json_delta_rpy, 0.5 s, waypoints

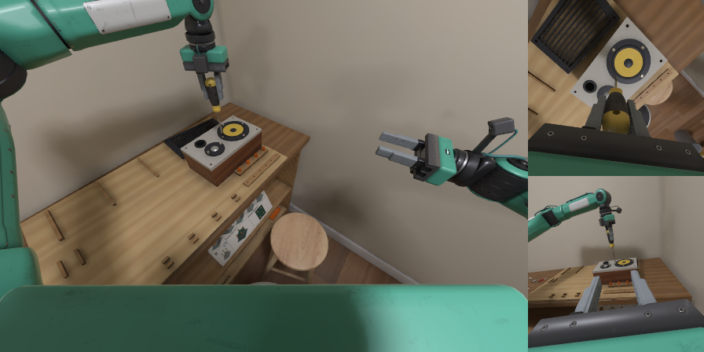R 448 -283 268, 50 87 0, 87 -50 0, 48. L 664 151 280, 0 0 -100, -12 -99 0, 33. Base. Head 0 50. Camera 131 -2 538, 63 0 -77, 0 -100 0

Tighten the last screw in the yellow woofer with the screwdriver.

{"left": {"position": {"x": 1.3, "y": 0.0, "z": -2.5}, "rotation": {"roll": 0.3, "pitch": 0.0, "yaw": 62.9}, "grip": 0.00}}
